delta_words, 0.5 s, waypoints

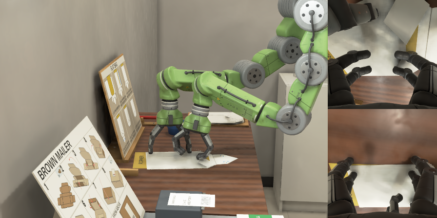R 20 602 1868, 0 100 0, 100 0 7, 120, tips 19 -68 147, 18 68 147, -18 69 146, -18 -68 146. L 89 600 1770, -21 97 -9, 96 18 -23, 43, tips 18 30 131, 18 -30 130, -18 -30 131, -18 30 130. Base. Camera 617, 0 24 97, 100 0 0

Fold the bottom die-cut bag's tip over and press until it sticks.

R right 1 down 4 away 1 tipaway 0 close 1t500499500i500500500m500493502r500501501 L right 30 down 9 near 17 tipaway 0 open 1t501500500i500500500m500500500r500500500 B500500500
